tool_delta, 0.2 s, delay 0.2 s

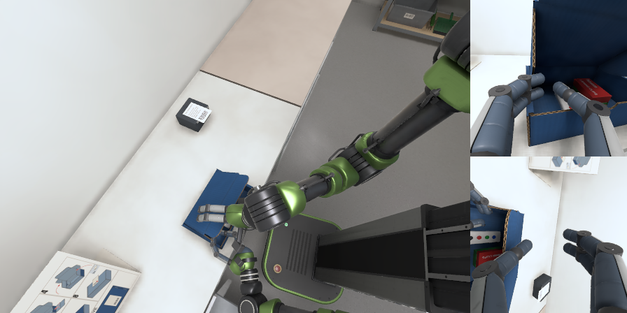R -98 630 107, -82 56 8, -56 -83 5, 45, tips 0 -33 145, 12 29 147, -12 29 147. L -92 810 69, -73 7 68, 68 0 74, 12, tips 0 15 145, 12 -14 147, -12 -14 146. Base. Camera 903, -4 91 42, 100 4 0

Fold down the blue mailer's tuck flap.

R509502501500501499498t500502501i500500500m500500500 L495500500500500499501t500499500i500500500m500498501 B500500500
